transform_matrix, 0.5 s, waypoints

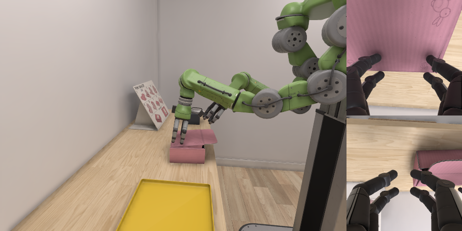R 433 -171 125, 61 5 -79, -7 100 1, 22, tips 18 -19 146, 18 19 147, -18 19 147, -18 -18 147. L 572 20 91, 17 0 -98, -7 100 -1, 78, tips 18 46 146, 18 -48 147, -18 -46 147, -18 46 146. Base. Camera 497 867 418, 11 -96 -26, -99 -12 1
right matrix: -0.791 -0.069 0.608 0.433 -0.051 0.998 0.046 -0.171 -0.610 0.005 -0.792 0.125; gripper: 0.022; thumb: 0.018 -0.019 0.146; index: 0.018 0.019 0.147; middle: -0.018 0.019 0.147; ring: -0.018 -0.018 0.147
left matrix: -0.982 -0.071 0.175 0.572 -0.071 0.997 0.004 0.020 -0.175 -0.008 -0.985 0.091; gripper: 0.078; thumb: 0.018 0.046 0.146; index: 0.018 -0.048 0.147; middle: -0.018 -0.046 0.147; ring: -0.018 0.046 0.146
base: 0.000 0.000 0.000

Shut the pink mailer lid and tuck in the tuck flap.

right matrix: -0.900 -0.067 0.430 0.414 -0.058 0.998 0.033 -0.116 -0.431 0.004 -0.902 0.124; gripper: 0.021; index: 0.018 0.018 0.147; middle: -0.018 0.018 0.146; ring: -0.018 -0.019 0.147
left matrix: -0.982 -0.066 0.174 0.570 -0.064 0.998 0.012 0.022 -0.175 0.001 -0.985 0.087; gripper: 0.063; index: 0.018 -0.044 0.146; middle: -0.018 -0.046 0.146
